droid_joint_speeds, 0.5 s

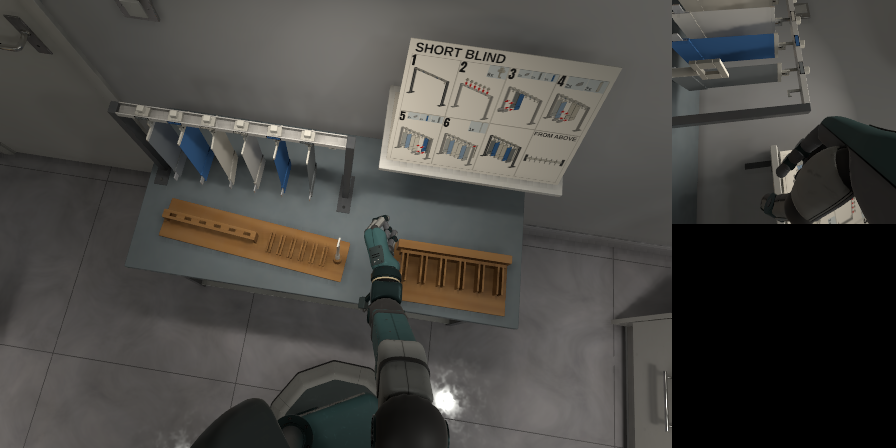R joints -68 28 129 -53 -42, 292 537 269, 62 46 -63, -22 88 43, 12, tips 15 27 124, 15 66 126, 6 44 74. Torso joints 658. Base. Camera 68 307 1316, 10 25 -96, 95 -32 1

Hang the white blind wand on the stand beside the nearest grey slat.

[-0.16, -0.10, 0.14, 0.04, -0.21, 0.87, 0.000, 0.000, 0.000, 0.000, 0.000, 0.000, 0.000, 0.000, 0.000, 0.000, 0.000, 0.000, -0.002]
